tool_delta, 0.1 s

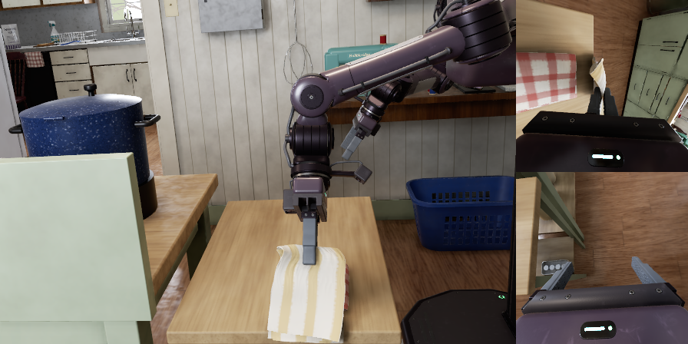R 226 430 1570, -56 83 6, 11 0 99, 110. L 53 399 811, -11 81 -58, -14 -59 -80, 6. Camera 1224, -2 29 96, 100 8 0

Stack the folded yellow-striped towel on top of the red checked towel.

R500500500 L499473488494500500494
